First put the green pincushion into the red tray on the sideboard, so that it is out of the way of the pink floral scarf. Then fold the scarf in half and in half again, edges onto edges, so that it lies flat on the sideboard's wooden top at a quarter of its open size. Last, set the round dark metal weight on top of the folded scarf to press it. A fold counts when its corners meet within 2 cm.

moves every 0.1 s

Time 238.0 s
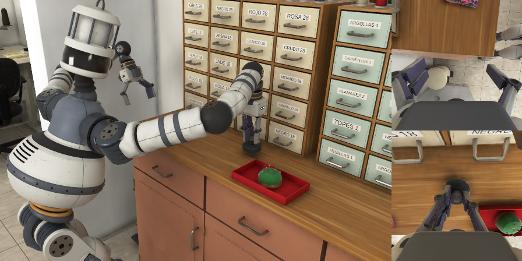C524 R549634545507600505567499425024e515594483 L441634630532591472434500425120e360607643

R458466523
R447478529
R440490533e496489515
R439494534e497491520
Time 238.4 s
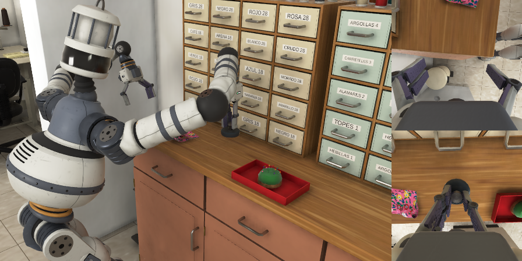C524 R529626555508600505567499425024e513587487 L441634630532591472434500425120e360607643

R438497534
R438497534
R438497534
R438498534501499501500e489486534
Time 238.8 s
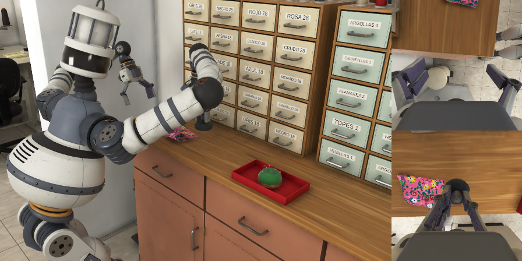C524 R505625568508600505567499425024e510581498 L441634630532591472434500425120e360607643

R441503531
R448508528
R461510520
R475508514
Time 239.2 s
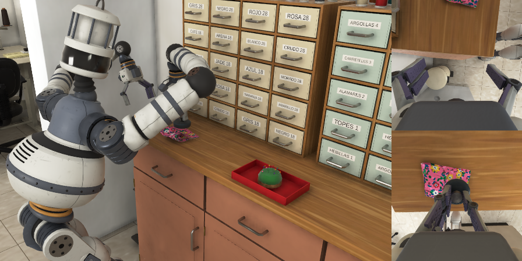C524 R487628577508600506567499426024e505577510 L441634630532591472434500425120e360607643

R488505506
R496502503500500501500
hold
hold
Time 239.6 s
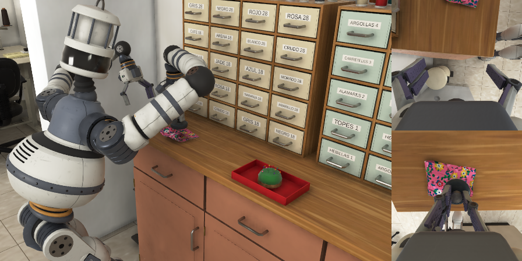C524 R485630578507600505567500426024e505577512 L441634630532591472434500425120e360607643

hold
R499504499
R499509499
R499513499e505508500
